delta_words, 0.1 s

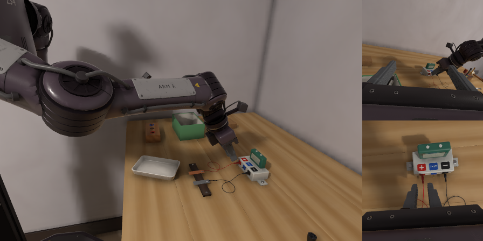R 169 344 547, 44 89 11, 23 0 -97, 20. L -14 222 743, 95 0 -33, -31 -28 -91, 110. Camera 399, 1 38 92, 100 -2 0

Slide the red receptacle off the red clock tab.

R right 3 down 5 L down 1
